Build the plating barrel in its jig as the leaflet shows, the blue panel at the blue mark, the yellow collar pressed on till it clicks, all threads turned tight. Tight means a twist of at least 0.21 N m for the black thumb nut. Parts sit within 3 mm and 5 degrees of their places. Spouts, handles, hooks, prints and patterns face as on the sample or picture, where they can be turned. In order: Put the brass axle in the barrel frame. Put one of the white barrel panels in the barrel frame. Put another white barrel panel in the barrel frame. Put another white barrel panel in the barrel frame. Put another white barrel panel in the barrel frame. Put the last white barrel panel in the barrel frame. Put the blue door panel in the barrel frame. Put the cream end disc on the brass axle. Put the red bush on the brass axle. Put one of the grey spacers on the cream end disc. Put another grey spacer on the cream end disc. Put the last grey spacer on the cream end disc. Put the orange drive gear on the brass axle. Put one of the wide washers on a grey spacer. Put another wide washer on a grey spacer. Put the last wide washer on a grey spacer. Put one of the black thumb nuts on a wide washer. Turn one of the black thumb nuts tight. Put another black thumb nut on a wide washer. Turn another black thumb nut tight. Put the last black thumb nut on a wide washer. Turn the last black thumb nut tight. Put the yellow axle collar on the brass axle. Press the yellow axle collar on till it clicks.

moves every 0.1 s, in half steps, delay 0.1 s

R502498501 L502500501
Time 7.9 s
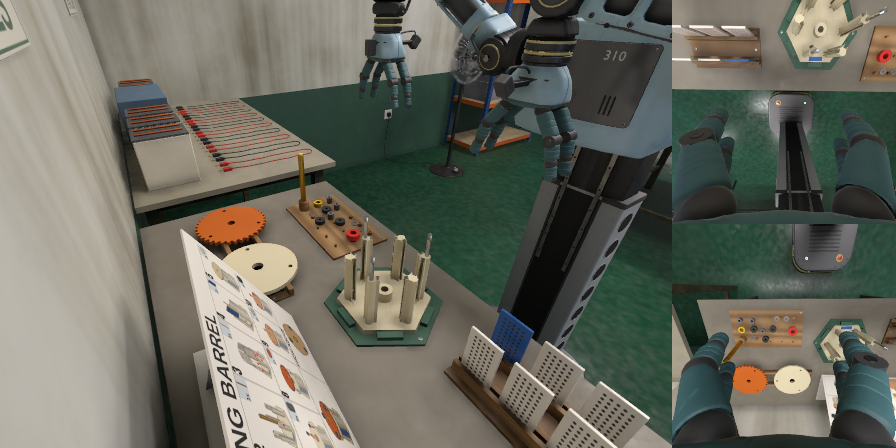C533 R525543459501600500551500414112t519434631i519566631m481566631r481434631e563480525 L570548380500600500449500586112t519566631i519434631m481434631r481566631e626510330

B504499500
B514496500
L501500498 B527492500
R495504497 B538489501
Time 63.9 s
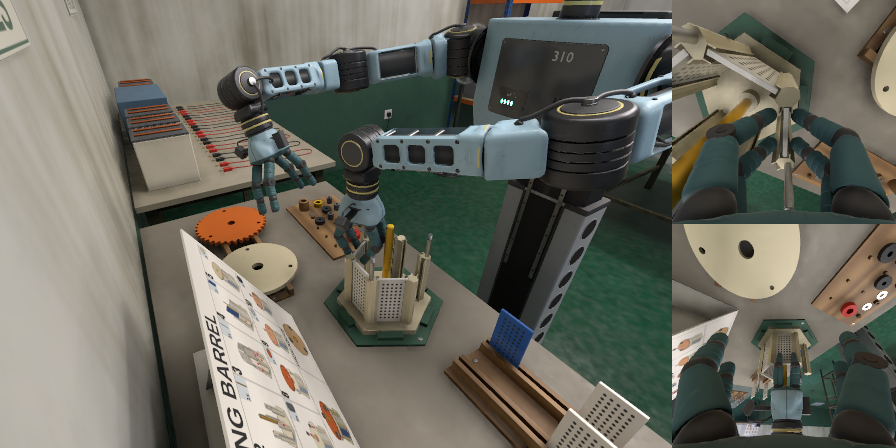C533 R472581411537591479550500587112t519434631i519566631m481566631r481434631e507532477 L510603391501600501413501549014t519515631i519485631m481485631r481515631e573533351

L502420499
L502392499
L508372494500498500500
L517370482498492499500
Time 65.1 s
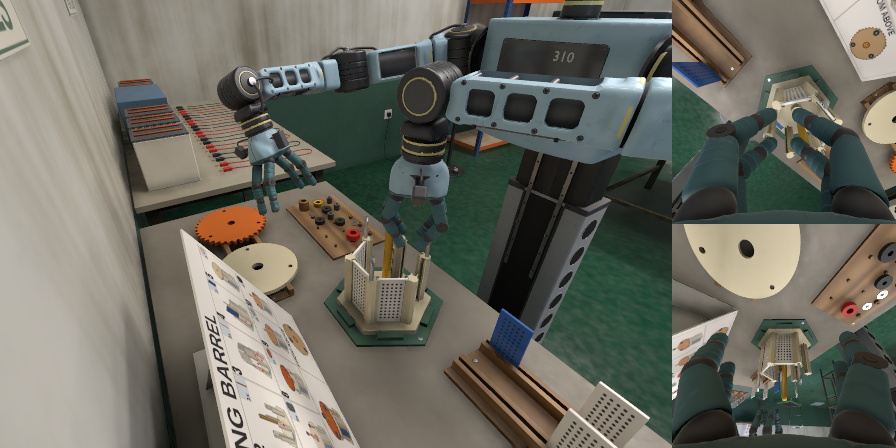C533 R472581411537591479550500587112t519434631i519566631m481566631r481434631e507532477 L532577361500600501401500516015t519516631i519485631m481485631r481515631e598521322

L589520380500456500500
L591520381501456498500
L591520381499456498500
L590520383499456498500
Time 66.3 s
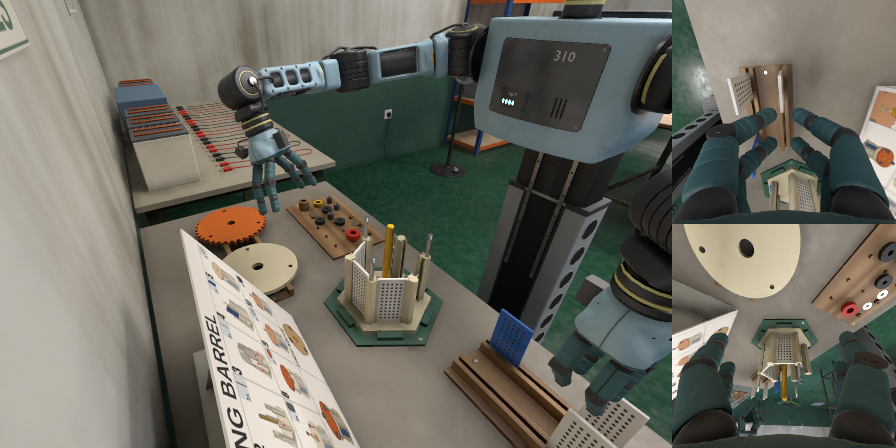C533 R472581411537591479550500587112t519434631i519566631m481566631r481434631e507531477 L571591305500600500412500452015t519516631i519485631m481485631r481515631e647524312

L511536490
hold
L501504502
hold
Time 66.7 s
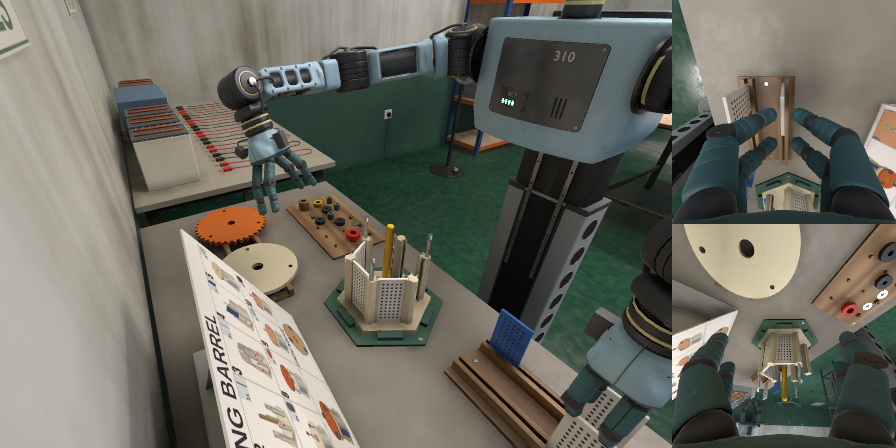C533 R472581411537591479550500587112t519434631i519566631m481566631r481434631e507531477 L572596304500600500413500450015t519516631i519485631m481485631r481515631e647525312

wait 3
L499498504
L498498506
hold
hold
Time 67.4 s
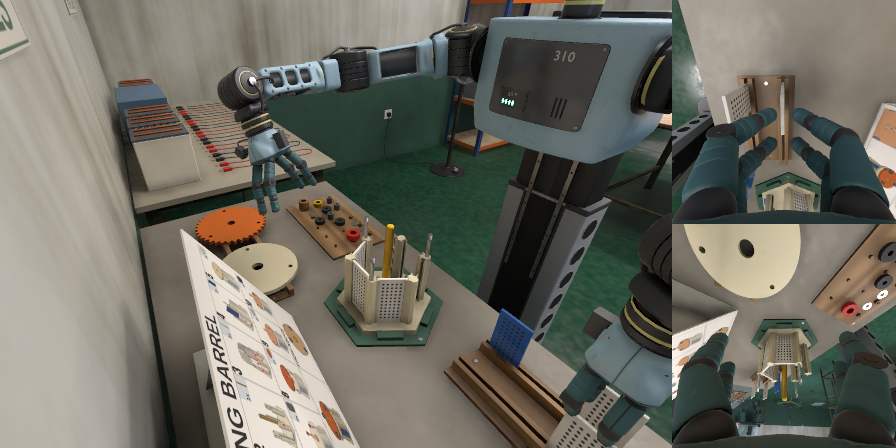C533 R472581411537591479550500587112t519434631i519566631m481566631r481434631e507531477 L572596304500600500413500450015t519516631i519485631m481485631r481515631e647525312

hold
hold
L501512502500498500500
L503524503
L503538505
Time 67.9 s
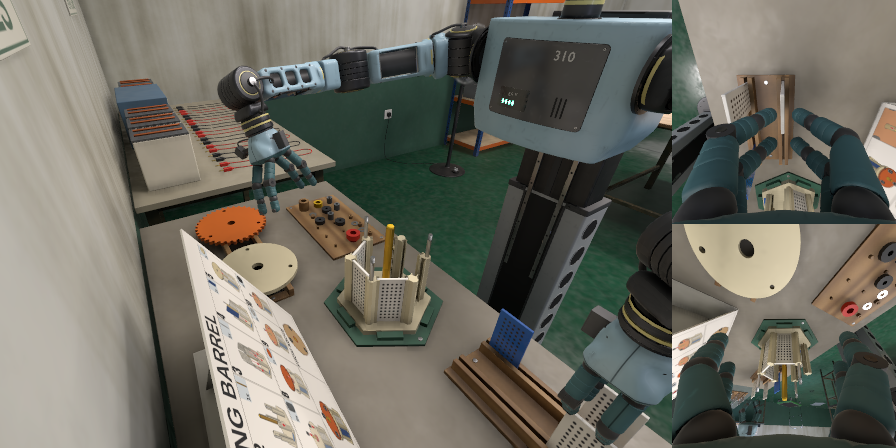C533 R472581411537591479550500587112t519434631i519566631m481566631r481434631e507531477 L572597304500600500413500450015t519516631i519485631m481485631r481515631e647526312

L503544503
L501542502
L501536502
L501522502
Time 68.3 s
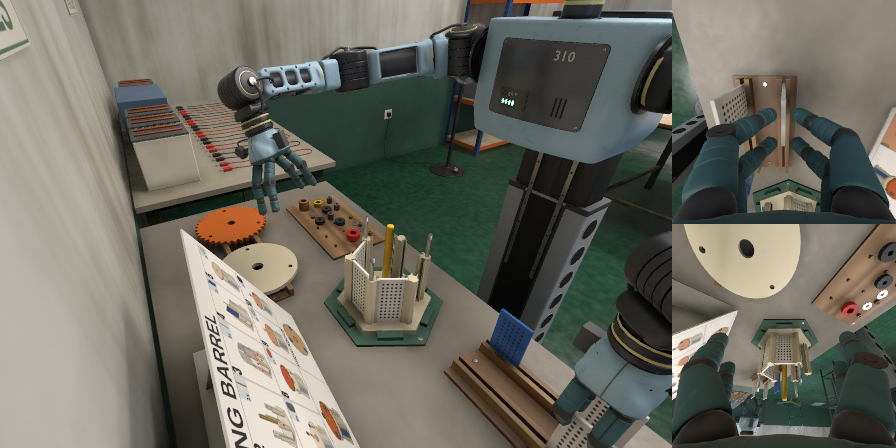C533 R472581411537591479550500587112t519434631i519566631m481566631r481434631e507531477 L572605305500600500414500450015t519516631i519485631m481485631r481515631e645527312

hold
L501502502
hold
hold
Lt500494500i500505500m500505500r500495500
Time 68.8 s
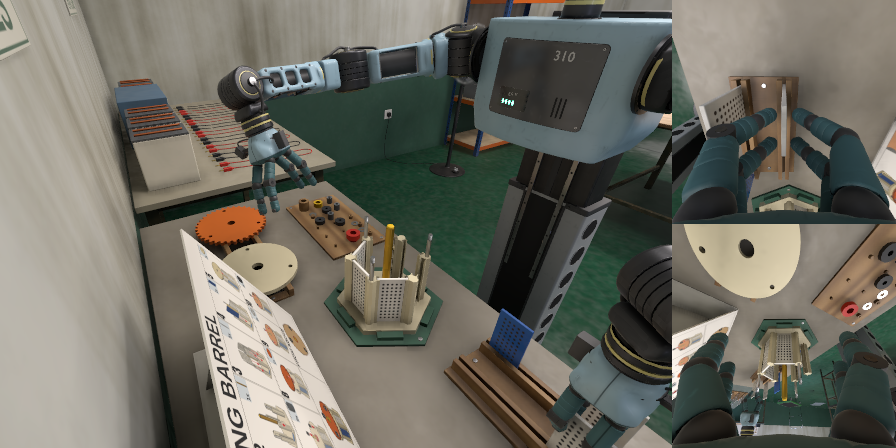C533 R472581411537591479550500587112t519434631i519566631m481566631r481434631e507531477 L572606305500600500414500450015t519516631i519485631m481485631r481515631e645528312

hold
Lt500494500i500505500m500505500r500495500
Lt500494500i500505500m500505500r500494500
Lt500494500i500505500m500505500r500495500
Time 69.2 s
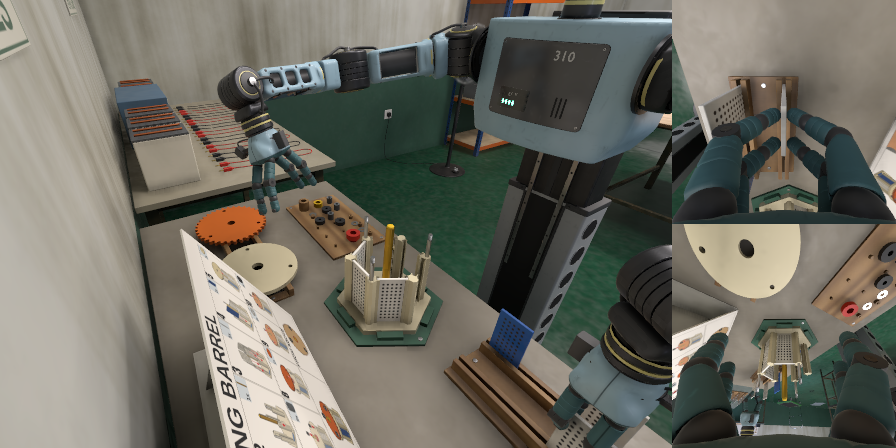C533 R472581411537591479550500587112t519434631i519566631m481566631r481434631e507531477 L572606305500600500414500450003t519509632i519490631m481490631r481509631e645528312

L501496502t500499500i500501500m500505500r500494500
L501480502t500493496i500510495m500510495r500490495
L501458502t500482489i500527484m500526484r500474484
L498424506500502500500t500473481i500539470m500538469r500462469
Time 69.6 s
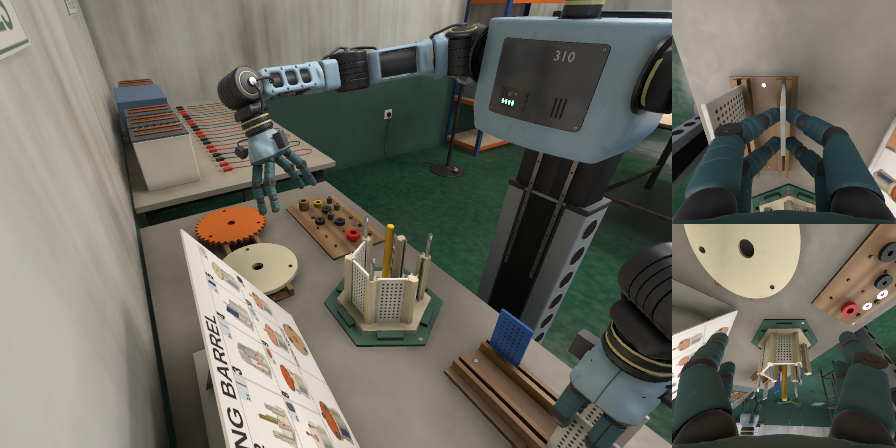C533 R472581411537591479550500587112t519434631i519566631m481566631r481434631e507531477 L572604305500600500414500450000t519507631i519491631m481492631r481507631e646527312

L494400517500508500500t500472480i500540466m500540466r500461466
L478396546500520500500t500473481i500540467r500461467
L462408577500532500500t500473482m500539467e467478493
L448428604501542498500e445478490
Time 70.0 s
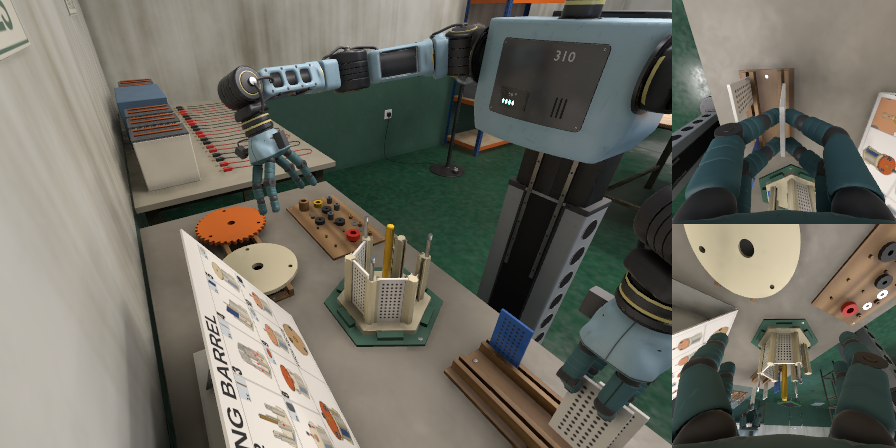C533 R472581411537591479550500587112t519434631i519566631m481566631r481434631e507531477 L569588310500600500409499458000t519506630i519492631m481492631r481507631e646524312

L441442617501546498500
L439452623502550499500
L439456625502552501500
L440458627502554501500
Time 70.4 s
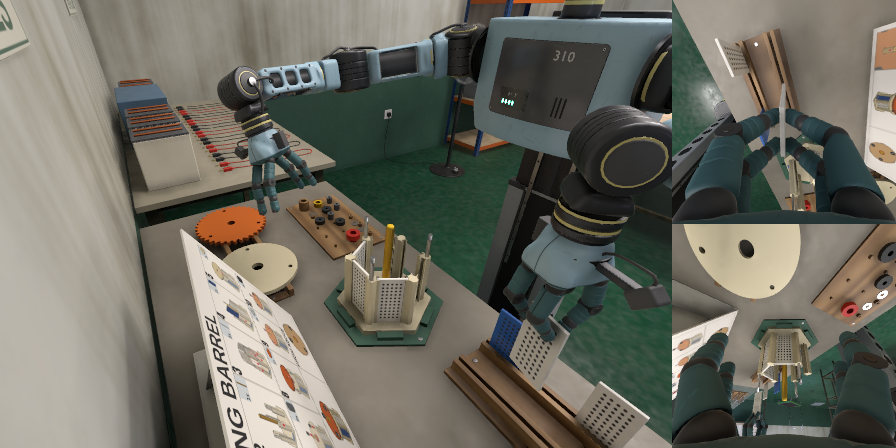C533 R472581411537591479550500587112t519434631i519566631m481566631r481434631e507531477 L559579330500600500401500484000t519506630i519492631m481492631r481507631e633521311

L438458627502554501500
L438458627502554501500
L439460625502554501500
L439462625502552501500e387480539
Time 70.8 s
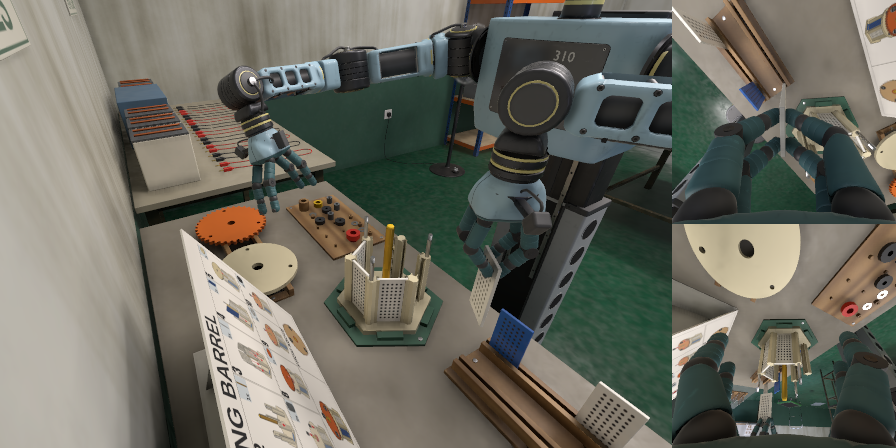C533 R472581411537591479550500587112t519434631i519566631m481566631r481434631e507531477 L549572351500600500401500515000t519506630i519492631m481492631r481507631e616519314

L439466625500550500500
L442484619499548502500
L450504607501544502500
L466526574501532502500
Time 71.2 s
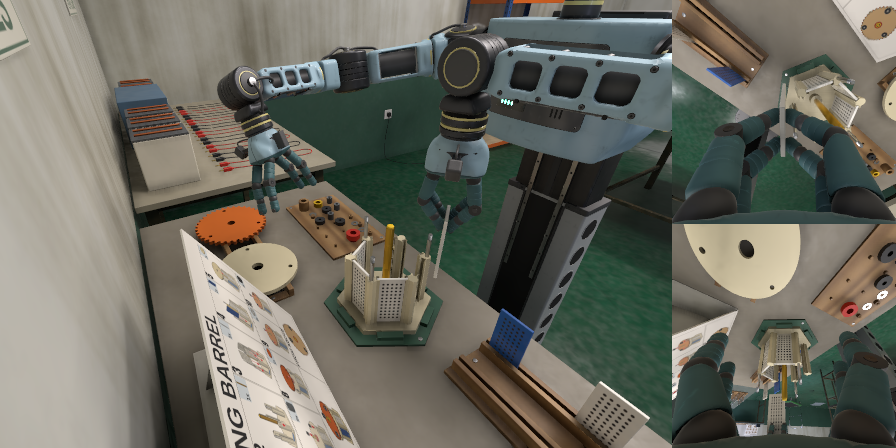C533 R472581411537591479550500587112t519434631i519566631m481566631r481434631e507531477 L539569370501600499409501542000t519506630i519492631m481492631r481507631e598517322

L483538541
L496532514502508501500
Lt500474483i500540467m500539466
L502506499
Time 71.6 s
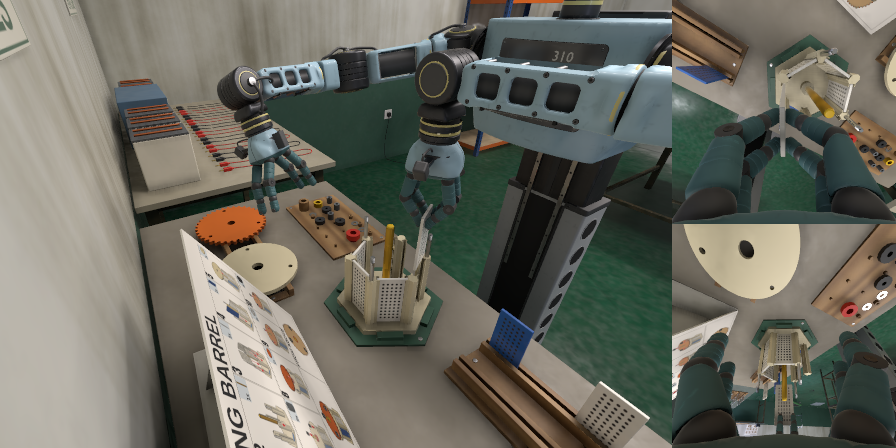C533 R472581411537591479550500587112t519434631i519566631m481566631r481434631e507531477 L536574376501600500413501550000t519506630i519492631m481492631r481507631e593519325

hold
hold
hold
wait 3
L504498499
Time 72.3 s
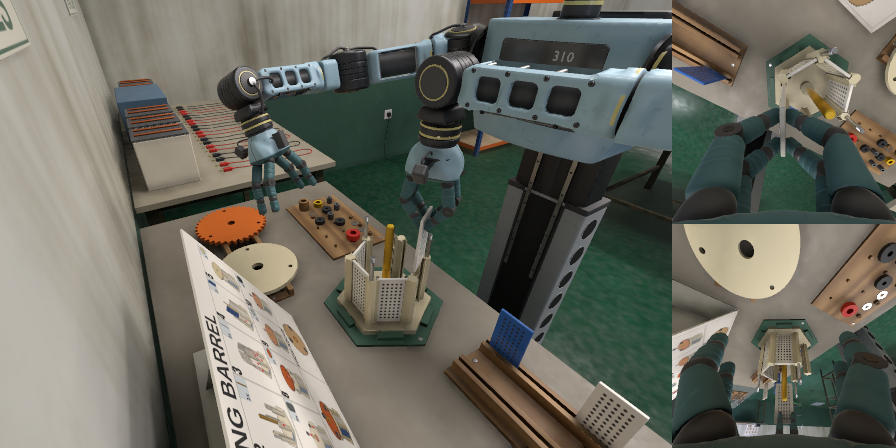C533 R472581411537591479550500587112t519434631i519566631m481566631r481434631e507531477 L536574376501600500413500550000t519506630i519492631m481493631r481507631e594519325

L505500497
hold
hold
hold
hold
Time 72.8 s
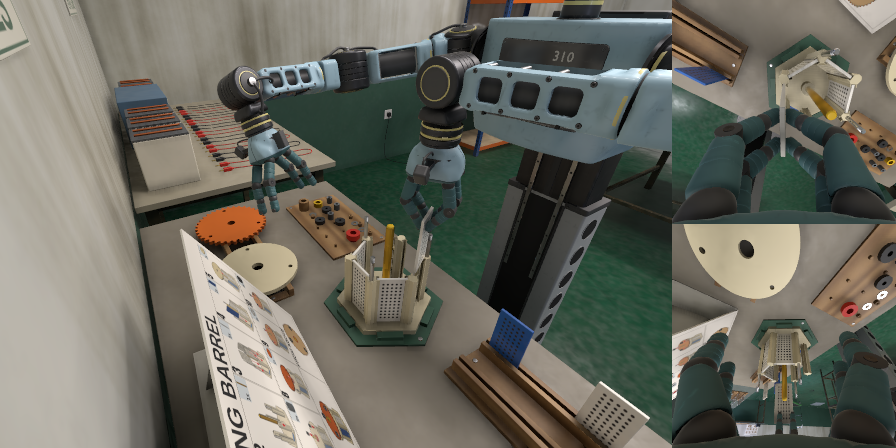C533 R472581411537591479550500587112t519434631i519566631m481566631r481434631e507531477 L537575375501600500413500550000t519506630i519492631m481493631r481507631e594519324

L501506502
L503512503501502498500
L503518503
L504520501501502498500
L502514501
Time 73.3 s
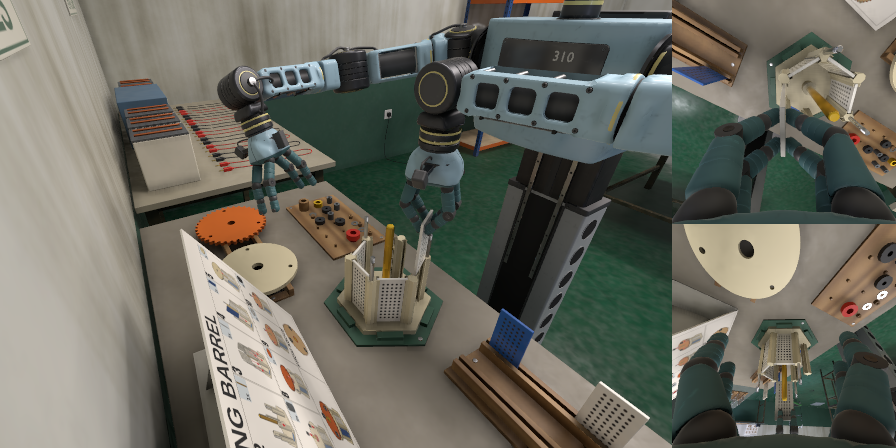C533 R472581411537591479550500587112t519434631i519566631m481566631r481434631e507531477 L537578376502600501414501551000t519506630i519492631m481493631r481507631e593521325

hold
hold
Lt500475484i500540466
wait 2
Lt500476486m500508494r500494495
Lm500493499r500507499
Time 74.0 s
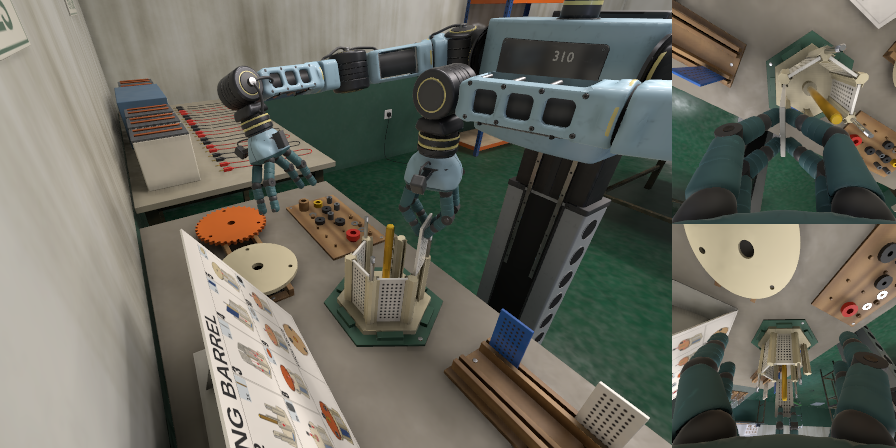C533 R472581411537591479550500587112t519434631i519566631m481566631r481434631e507531477 L537578376502600501414501551000t519506630i519492630m481492631r481507631e593521325

Lm500493499r500507499
Lm500493499r500507499
Lm500491500r500510500
Lm500490501r500509501
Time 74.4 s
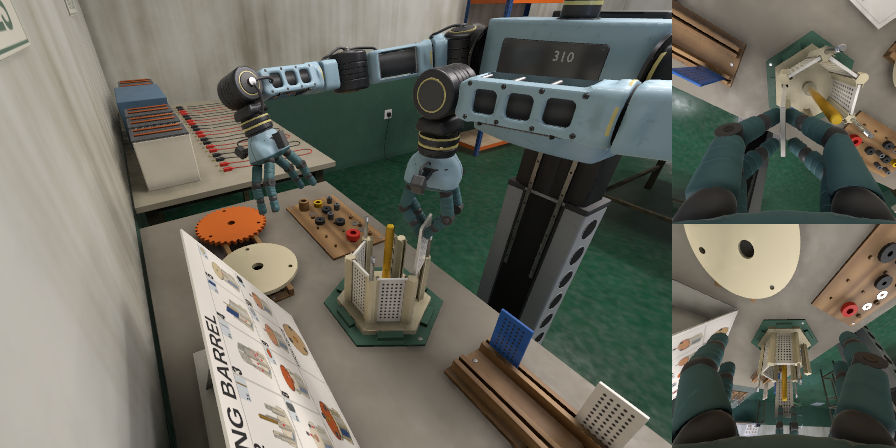C533 R472581411537591479550500587112t519434631i519566631m481566631r481434631e507531477 L537578376502600501414501551000t519506630i519492630m481486629r481514629e593521325

hold
hold
hold
L502514501
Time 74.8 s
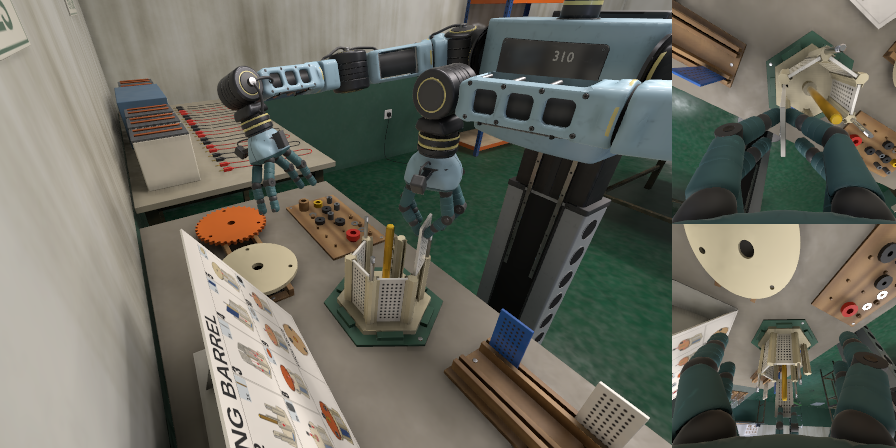C533 R472581411537591479550500587112t519434631i519566631m481566631r481434631e507531477 L537578376502600501414501551000t519506630i519492630m481477630r481521630e593521325

L502530501
L502554501
L502570499
L502580501
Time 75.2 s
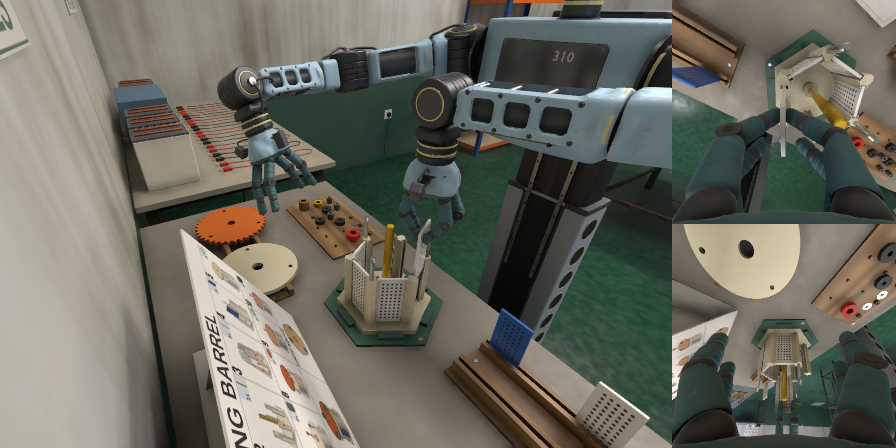C533 R472581411537591479550500587112t519434631i519566631m481566631r481434631e507531477 L537584376502600501414501551000t519506630i519492630m481477630r481522630e593524325

L504584501
L504578501
L502568499
L502554499
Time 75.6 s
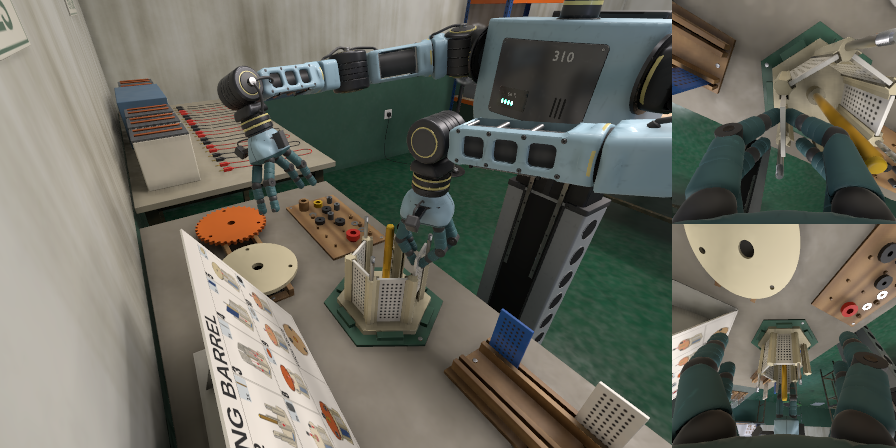C533 R472581411537591479550500587112t519434631i519566631m481566631r481434631e507531477 L537597376502600501414502551000t518506630i519492630m481477630r481522630e593530326

L502540499
L502522499
hold
hold
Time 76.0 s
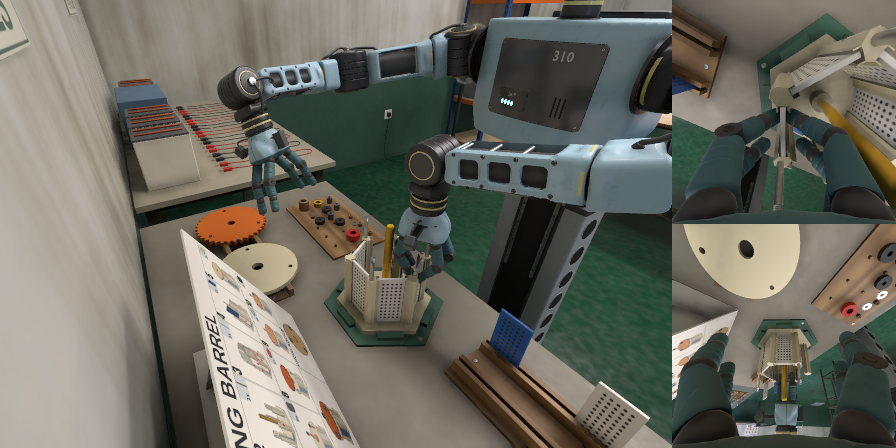C533 R472581411537591479550500587112t519434631i519566631m481566631r481434631e507531477 L537604376502600501414501551000t518506630i519492630m481477630r481522630e593533327

hold
Lt500491495i500526483m500508501r500494501
Lt500516501i500493499
Lt500514499
Lt500514499i500493499
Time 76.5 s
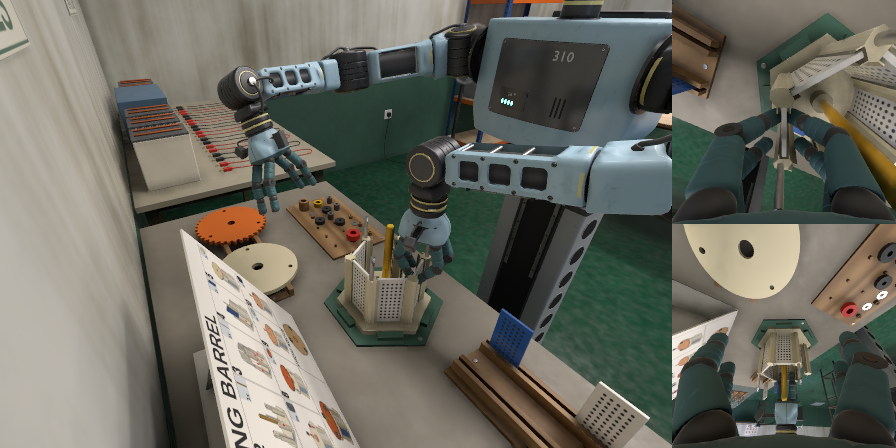C533 R472581411537591479550500587112t519434631i519566631m481566631r481434631e507531477 L537604375502600500414501551005t518513631i519491629m481483631r481517631e593533326

Lt500505500i500491501
Lt500497501i500496501
Lt500494501i500499502
hold
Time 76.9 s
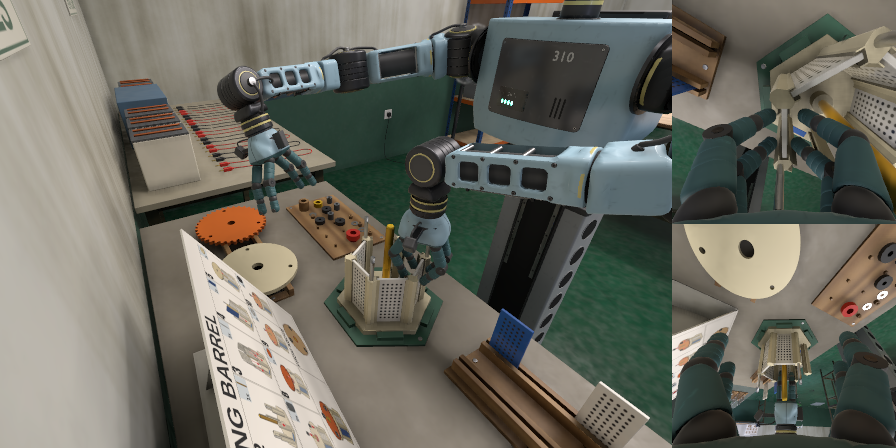C533 R472581411537591479550500587112t519434631i519566631m481566631r481434631e507531477 L537604375502600501414501551020t518520631i519483630m481485631r481516631e593533326

L502500501
Lt500499500
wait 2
L502480501
L502460501
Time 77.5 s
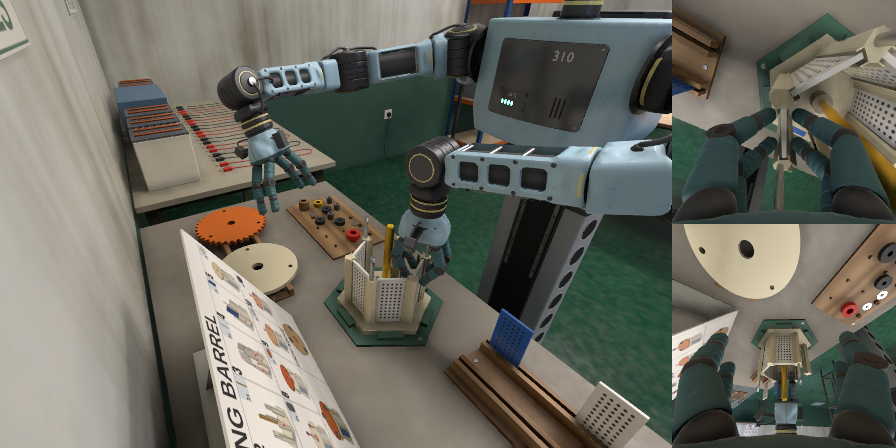C533 R472581411537591479550500587112t519434631i519566631m481566631r481434631e507531477 L536604376502600501414501551015t518516631i519484631m481485631r481516631e593533326

L502426501
L504400499e502450492
L513384489500494500500
L525386474500486500500
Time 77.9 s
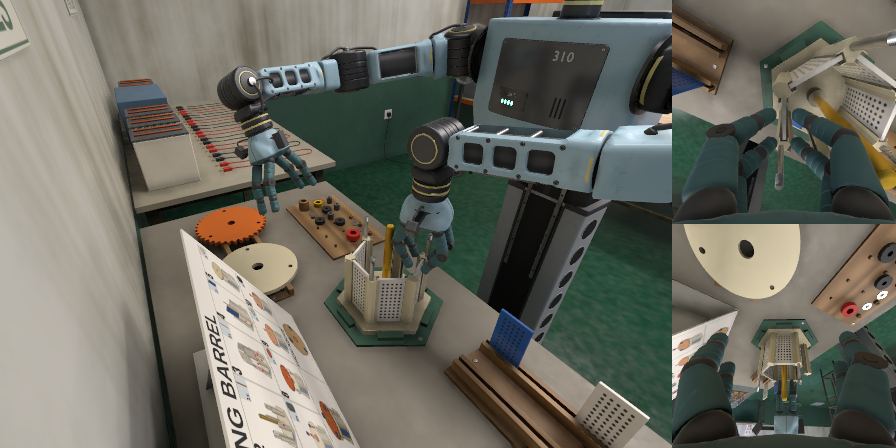C533 R472581411537591479550500587112t519434631i519566631m481566631r481434631e507531477 L537592375501600500414501550015t518516631i519484631m481485631r481516631e594526325

L547416446500472500500
L568450421500462500500
L583484402500454500500
L592504394501450498500
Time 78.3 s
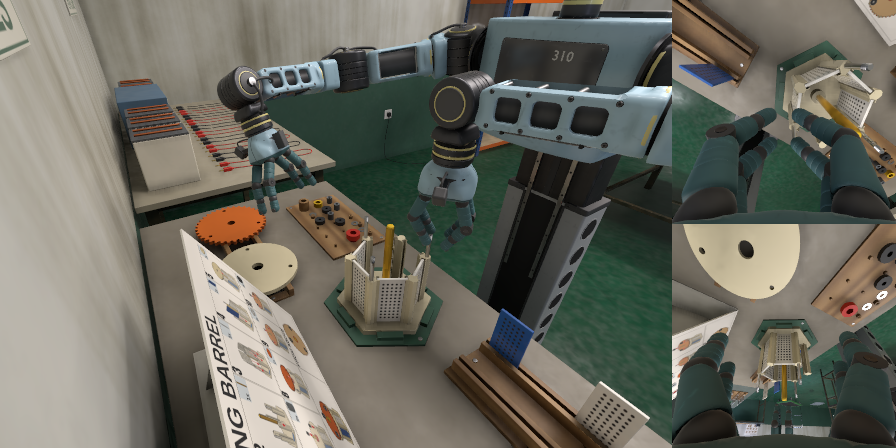C533 R472581411537591479550500587112t519434631i519566631m481566631r481434631e507531477 L544579366500600501407500536015t518516631i519484631m481485631r481516631e606521317

L594514392499448498500
L592516392499446498500
L592516394498446499500
L592516394498446499500
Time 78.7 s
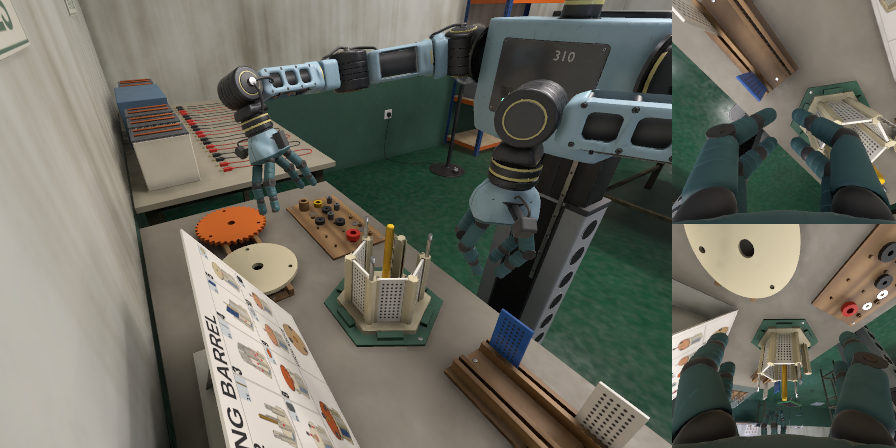C533 R472581411537591479550500587112t519434631i519566631m481566631r481434631e507531477 L560581346500600501400500504015t518516631i519484631m481485631r481516631e629522311

L592518394498446499500
L592518394498446499500
L592522394499448498500
L591526397499450498500
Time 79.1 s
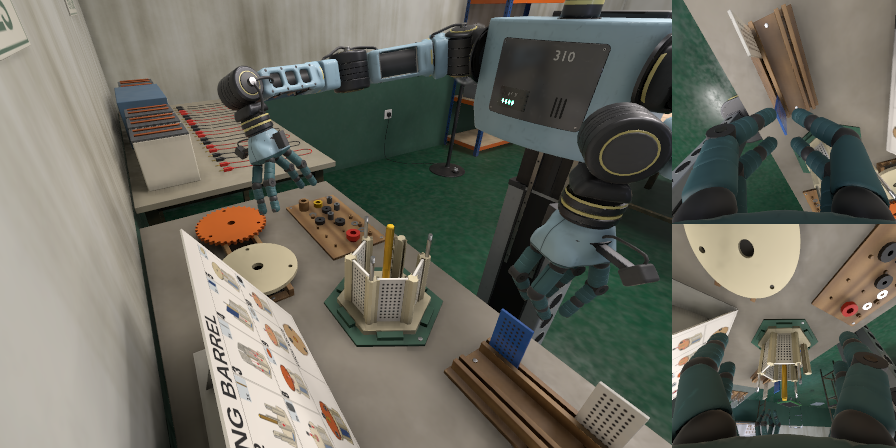C533 R472581411537591479550500587112t519434631i519566631m481566631r481434631e507531477 L573583331499600501403499477015t518516631i519484631m481485631r481516631e650523312

L582540408499456498500
L568554421498462499500
L547558448498474499500
L525552474498484499500
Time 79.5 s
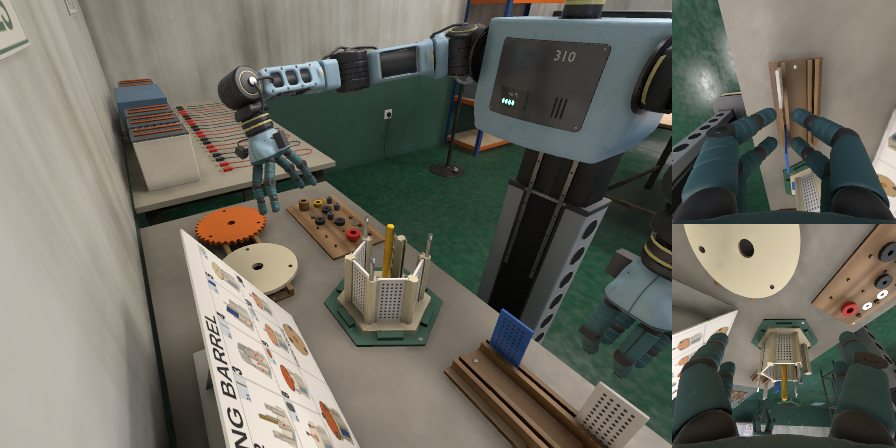C533 R472581411537591479550500587112t519434631i519566631m481566631r481434631e507531477 L586590315500600501411500454015t518516631i519484631m481485631r481516631e662523316

L510534492
hold
hold
hold
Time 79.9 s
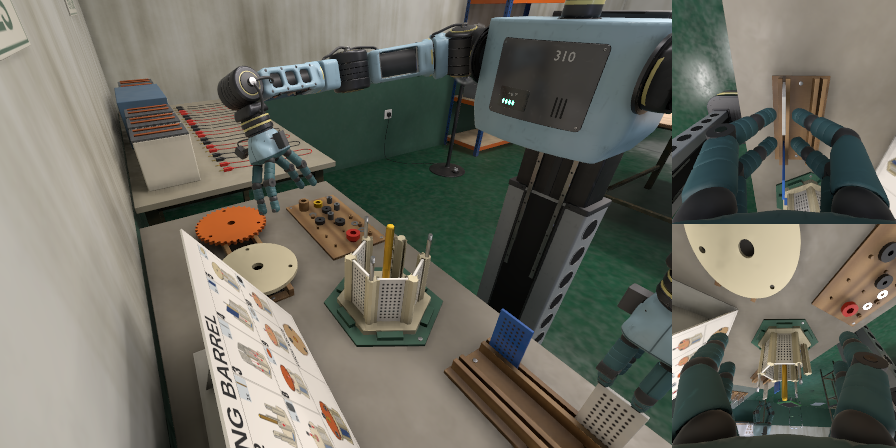C533 R472581411537591479550500587112t519434631i519566631m481566631r481434631e507531477 L588596313500600500414500450015t518516631i519484631m481485631r481516631e662524316

hold
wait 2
L499498504
hold
L499498504
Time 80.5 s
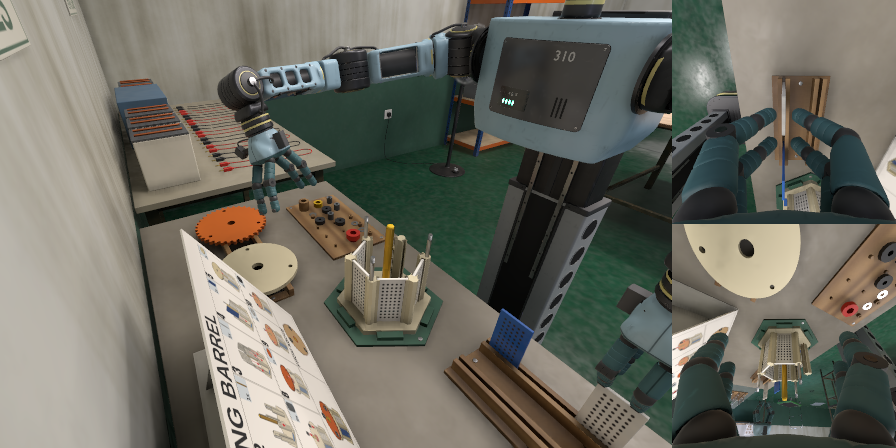C533 R472581411537591479550500587112t519434631i519566631m481566631r481434631e507531477 L587596313500600500414500450015t518516631i519484631m481485631r481516631e662524316

hold
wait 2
L501510502
L501524504
L501538504
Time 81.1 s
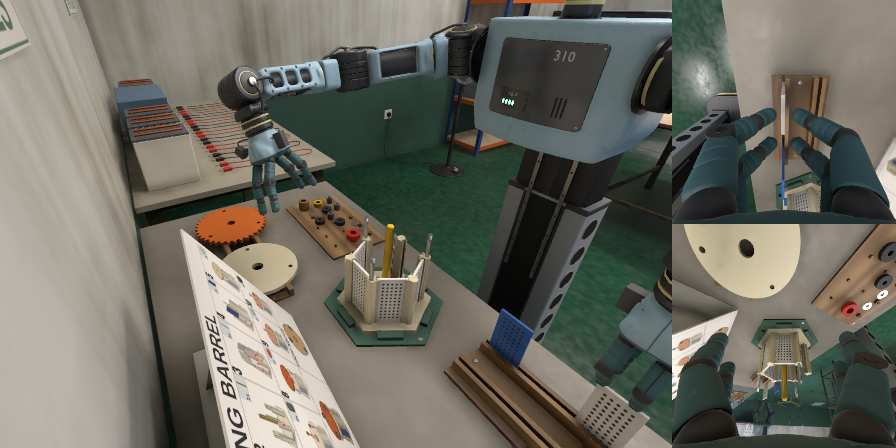C533 R472581411537591479550500587112t519434631i519566631m481566631r481434631e507531477 L587597313500600500414500450015t518516631i519484631m481485631r481516631e662524316

L501544504
L501542502
L502534501
L501522502
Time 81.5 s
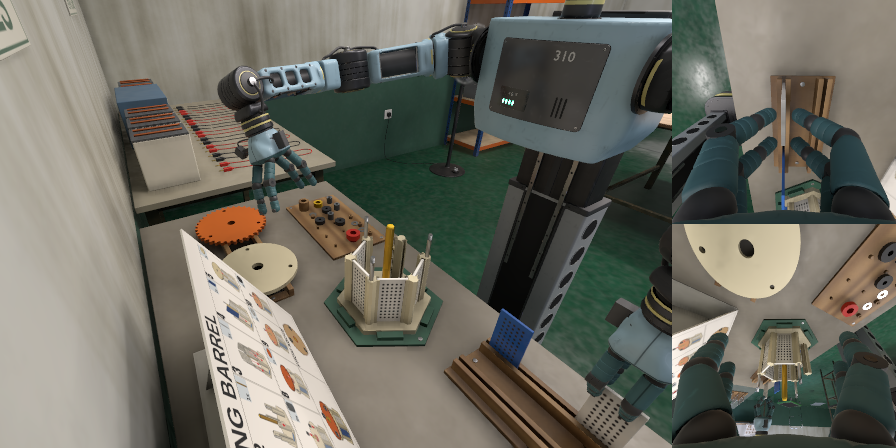C533 R472581411537591479550500587112t519434631i519566631m481566631r481434631e507531477 L587604314500600500414500450015t518516631i519484631m481485631r481516631e660525315

hold
hold
hold
hold
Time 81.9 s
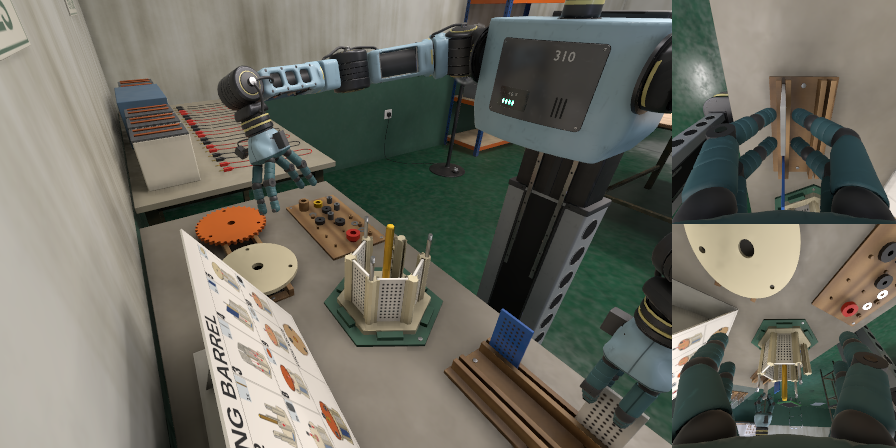C533 R472581411537591479550500587112t519434631i519566631m481566631r481434631e507531477 L587606314500600500414500450015t518516631i519484631m481485631r481516631e660525315

Lt500496500i500505500m500506500r500494500
hold
Lt500495500i500505500m500506500r500494500
Lt500495500i500505500m500506500r500494500
Lt500495500i500505500m500506500r500494500
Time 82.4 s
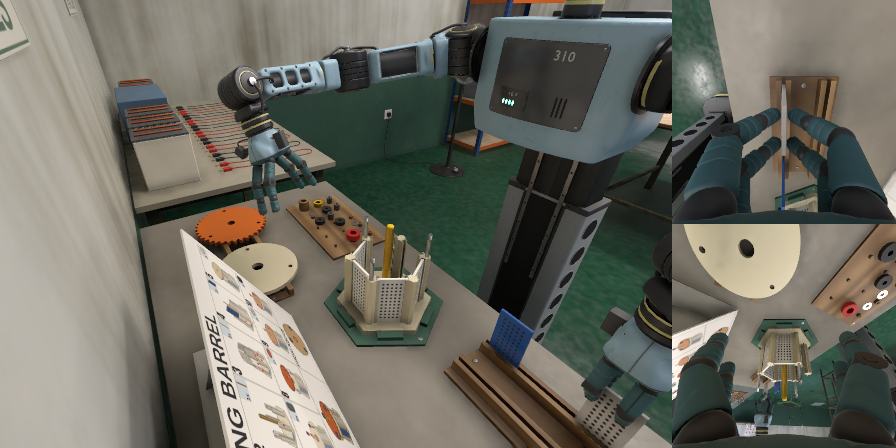C533 R472581411537591479550500587112t519434631i519566631m481566631r481434631e507531477 L587606314500600500414500450004t518510631i519490631m481491632r481510632e660525315

L502496501t500495500i500505500m500501499r500499499
L502482501t500495498i500509496m500510495r500489495
L501462502t500484491i500526484m500527483r500473483
L499428504500504500500t500475483i500538470m500539470r500461470
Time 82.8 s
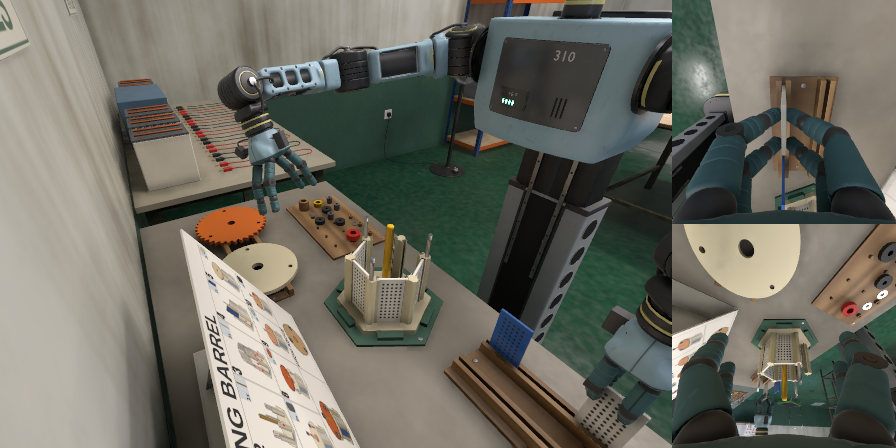C533 R472581411537591479550500587112t519434631i519566631m481566631r481434631e507531477 L587604313500600500414500450000t518508631i519492631m481492631r481508631e660525316

L494402509500510500500t500473481i500540467m500541466r500459466
L480388528500522500500i500539467
L464390551500536500500
Re501502496 L446404575500550500500e445486480
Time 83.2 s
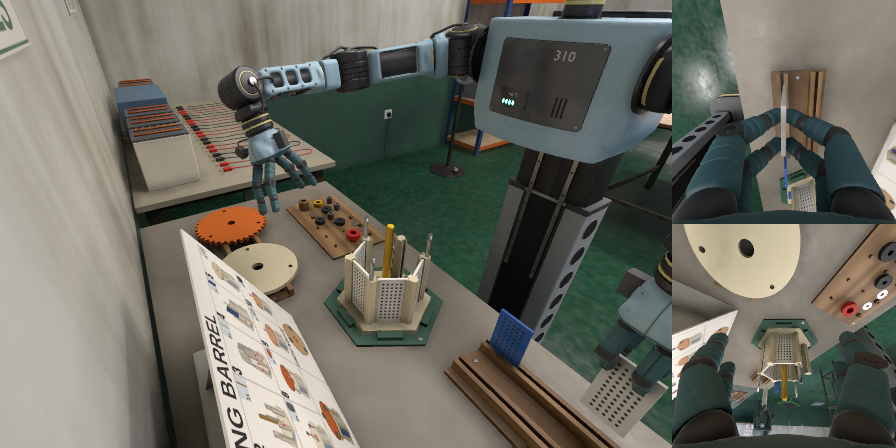C533 R472581411537591479550500587112t519434631i519566631m481566631r481434631e507531477 L585587317500600500409499459000t518507630i519493631m481493631r481507631e661523316

L436418589500558500500
L427432597500562500500
L426442603501564498500
L423448606500566500500
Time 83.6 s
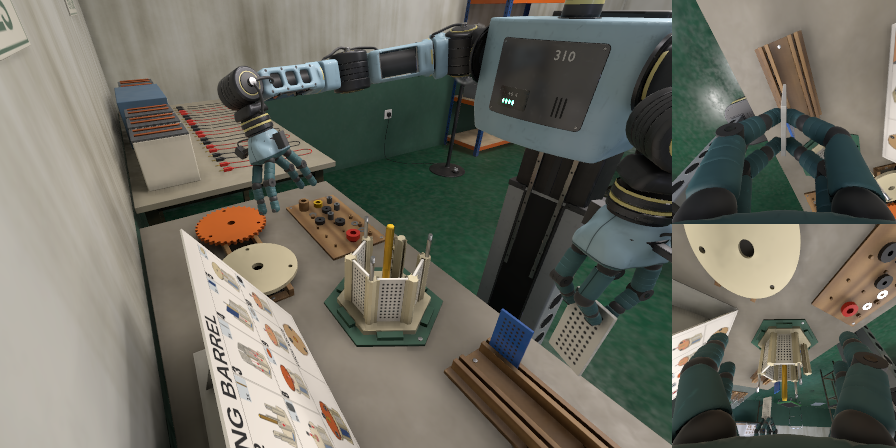C533 R472581411537591479550500587112t519434631i519566631m481566631r481434631e507532477 L573575332500600499400500492000t518507630i519493631m481493631r481507631e647521312

L422452608500568500500
L422454608502572501500e369476503
L421454608502572501500e368470513
L423454606502574501500e370474524
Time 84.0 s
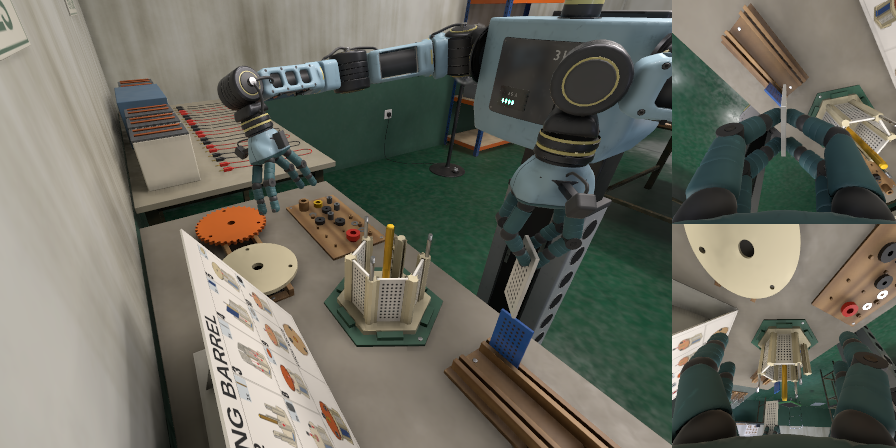C533 R472581411537591479550500587112t519434631i519566631m481566631r481434631e507532477 L560567349500600499405501531000t518507630i519493631m481493631r481507631e626517311

L423456606502574501500e371478535
L422456608502574501500e375480544
L421458608501574502500e378474557
L421460608501576502500e384480565
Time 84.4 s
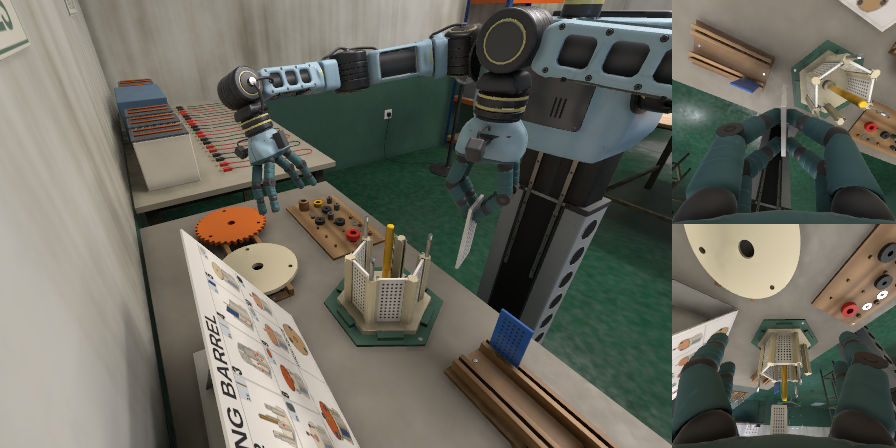C533 R472581411537591479550500587112t519434631i519566631m481566631r481434631e507532477 L545559369501600499430501572000t518507630i519493631m481493631r481507631e605513318

L420466609501576502500e390482575
L420474609501578502500
L420486609501578502500
L423512604501578502500t500475483
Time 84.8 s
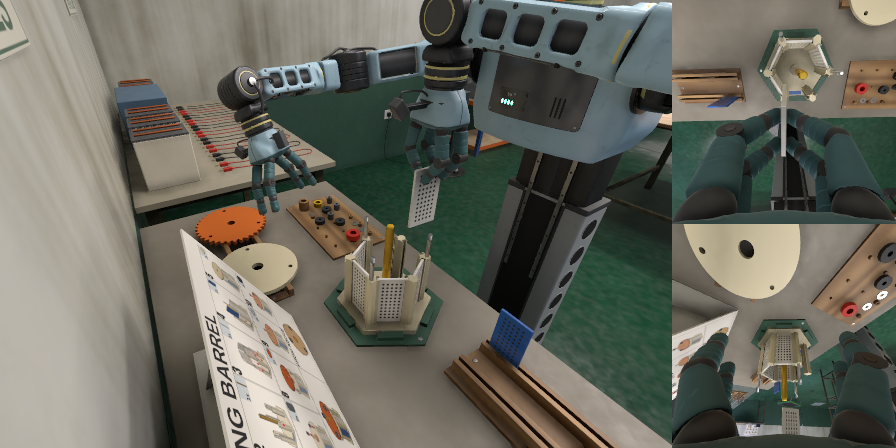C533 R472581411537591479550500587112t519434631i519566631m481566631r481434631e507532477 L532555387501600499468501595000t518507630i519493631m481493631r481507631e587510332

L431542592501572502500
L452576564501556502500
L473596534501536502500
L491592512
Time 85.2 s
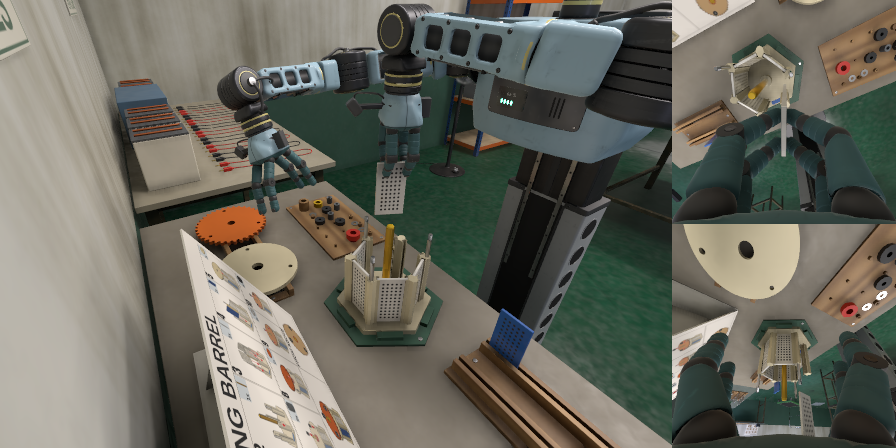C533 R472581412537591479550500587112t519434631i519566631m481566631r481434631e507532477 L524567398501600499499501600000t518507630i519493631m481493631r481507631e577515343

L500572500
L502542499
hold
hold
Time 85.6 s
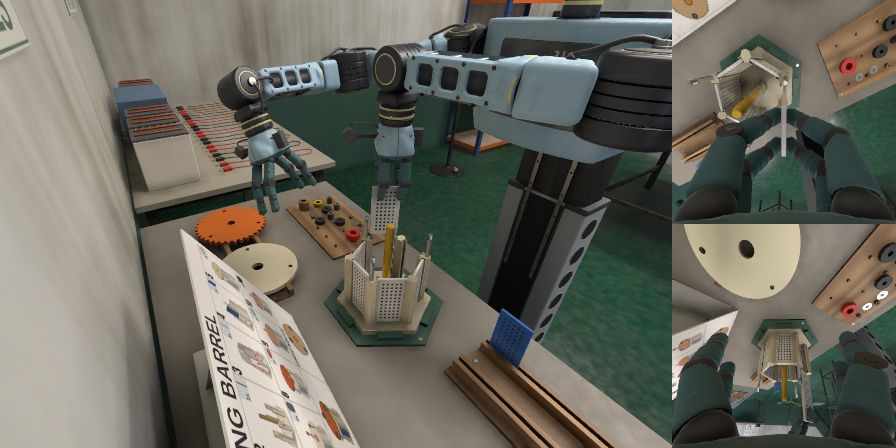C533 R472581411537591479550500587112t519434631i519566631m481566631r481434631e507532477 L523574398500600500500500600000t518507630i519493631m481493631r481507631e577519343

hold
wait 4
L504500499
L505500497
hold
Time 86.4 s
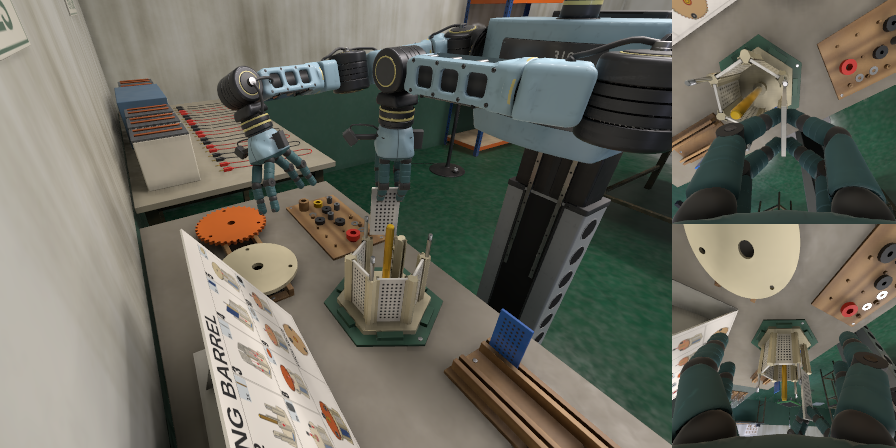C533 R472581411537591479550500587112t519434631i519566631m481566631r481434631e507532477 L523574398500600500500500600000t518507630i519493631m481493631r481507631e577519343

L505498497
hold
hold
hold
L504506499498500501500
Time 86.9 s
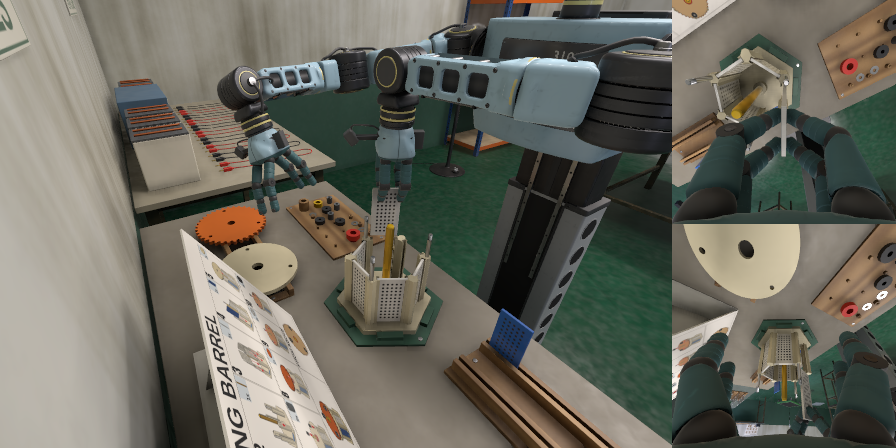C533 R472581411537591479550500587112t519434631i519566631m481566631r481434631e507532477 L524574398500600500500500600000t518507630i519493631m481493631r481507631e577519343

L507512498
L507518498498498501500
L504518499
hold
